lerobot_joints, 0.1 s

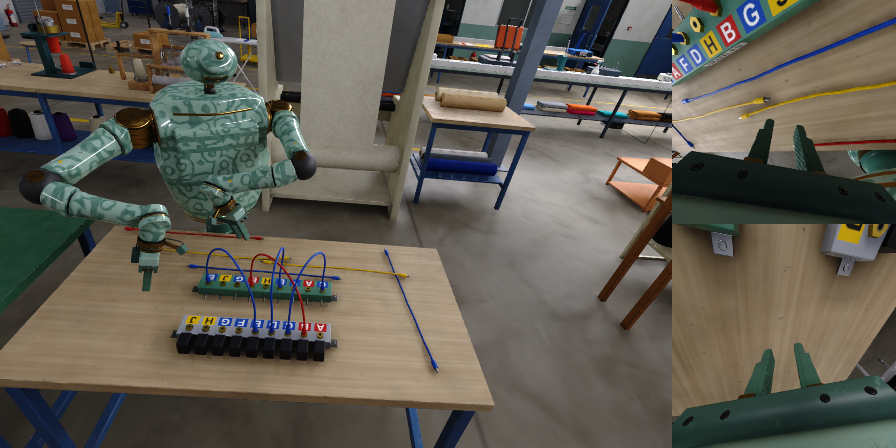R joints 72 58 -91 118 95 -110 19, 393 -312 94, 7 -27 -96, 98 -16 12, 28. L joints 85 -2 -109 109 117 -121 92, 286 9 104, 13 34 -93, -88 -40 -27, 28. Torso joints 404. Base. Camera 1299 -269 870, -69 45 -56, 50 86 9
{"right_j1.pos": 71.9, "right_j2.pos": 58.0, "right_j3.pos": -90.8, "right_j4.pos": 118.0, "right_j5.pos": 94.7, "right_j6.pos": -110.1, "right_j7.pos": 18.7, "right_grip.pos": 26, "left_j1.pos": 84.7, "left_j2.pos": -2.3, "left_j3.pos": -108.7, "left_j4.pos": 109.3, "left_j5.pos": 117.5, "left_j6.pos": -120.5, "left_j7.pos": 92.5, "left_grip.pos": 26, "t1.pos": 404.1, "forward.pos": 0.0, "left.pos": 0.0, "turn_left.pos": 0.0}

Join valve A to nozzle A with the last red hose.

{"right_j1.pos": 72.0, "right_j2.pos": 59.7, "right_j3.pos": -99.1, "right_j4.pos": 125.9, "right_j5.pos": 95.5, "right_j6.pos": -123.2, "right_j7.pos": 30.2, "right_grip.pos": 26, "left_j1.pos": 85.0, "left_j2.pos": -2.9, "left_j3.pos": -113.2, "left_j4.pos": 109.1, "left_j5.pos": 126.3, "left_j6.pos": -124.5, "left_j7.pos": 86.9, "left_grip.pos": 26, "t1.pos": 404.4, "forward.pos": 0.0, "left.pos": 0.0, "turn_left.pos": 0.0}
